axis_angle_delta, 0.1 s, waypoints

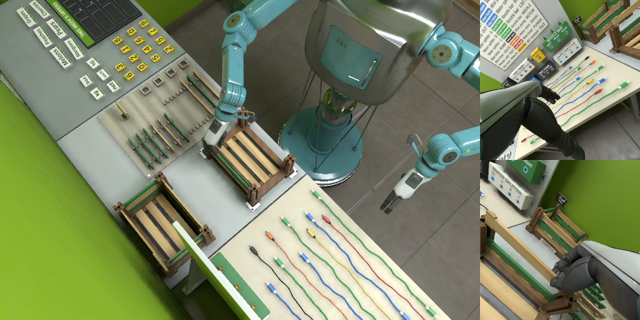R 624 -169 149, 1 7 -100, 100 -9 0, 1, tips 15 38 125, 24 55 125, 7 53 125. L 407 389 219, 0 0 -100, -100 0 0, 96, tips 15 12 123, 21 -106 124, 4 -106 125. Base. Camera 1031 268 1476, -29 -24 -92, -64 77 0

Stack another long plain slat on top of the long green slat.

right position: 0.0 0.0 -0.6; rotation: -0.99 0.15 0.00 1.6; gripper: 0.1; thumb: -0.1 1.6 -0.6; index: -0.1 -0.6 -0.2; middle: -0.1 -0.9 -0.5
left position: 0.0 -0.1 0.0
base: 0.0 0.0 0.0
